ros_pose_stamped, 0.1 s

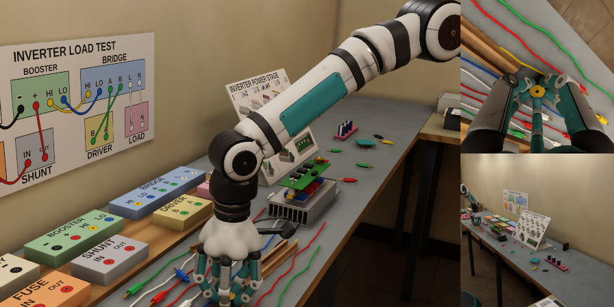R 516 543 17, 0 0 -100, 27 96 0, 22, tips 0 -19 146, 19 -6 146, 12 16 146, -11 15 146, -19 -6 146. Base. Camera 168 1255 523, 43 -85 -30, -89 -46 5
pose: {position: {x: 0.5164, y: 0.5426, z: 0.0169}, orientation: {x: 0.137, y: 0.991, z: 0.000, w: 0.001}}
gripper: {position: 0.0225}
thumb: {thumb_x: 0.0000, thumb_y: -0.0195, thumb_z: 0.1458}
index: {index_x: 0.0187, index_y: -0.0061, index_z: 0.1463}
middle: {middle_x: 0.0117, middle_y: 0.0159, middle_z: 0.1458}
ring: {ring_x: -0.0110, ring_y: 0.0149, ring_z: 0.1457}
little: {little_x: -0.0188, little_y: -0.0060, little_z: 0.1461}
base: {forward: 0.0000, left: 0.0000, turn_left: 0.000}

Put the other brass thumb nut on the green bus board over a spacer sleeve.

pose: {position: {x: 0.5163, y: 0.5427, z: 0.0171}, orientation: {x: 0.137, y: 0.991, z: 0.000, w: 0.001}}
gripper: {position: 0.0078}
thumb: {thumb_x: 0.0000, thumb_y: -0.0149, thumb_z: 0.1438}
index: {index_x: 0.0108, index_y: -0.0041, index_z: 0.1424}
middle: {middle_x: 0.0067, middle_y: 0.0101, middle_z: 0.1428}
ring: {ring_x: -0.0077, ring_y: 0.0099, ring_z: 0.1435}
little: {little_x: -0.0111, little_y: -0.0034, little_z: 0.1422}
